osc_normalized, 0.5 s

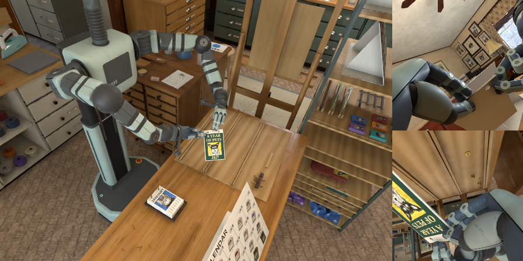R 545 64 253, 78 63 -1, -46 55 -70, 0, tips 13 34 104, 20 43 106, 4 43 104, -8 32 49. L 571 111 268, 28 -73 -62, -42 49 -76, 5, tips 13 -28 104, 20 -46 106, 7 -45 105, -9 -36 46. Base. Camera 915 -620 1048, -37 61 -71, 83 55 4

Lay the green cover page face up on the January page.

[-0.054, -0.557, -0.264, -0.157, -0.270, 0.350, 1.00, 0.000, 0.000, 0.000, 0.000, 0.000, 0.000, 0.000, 0.000, 0.000, 0.000, 0.000, 0.000, -0.043, 0.216, 0.075, 0.180, 0.210, 0.282, 0.11, -0.003, 0.055, 0.002, 0.000, -0.057, -0.003, -0.006, -0.067, 0.001, 0.003, 0.013, 0.041, 0.000, 0.000, 0.000]
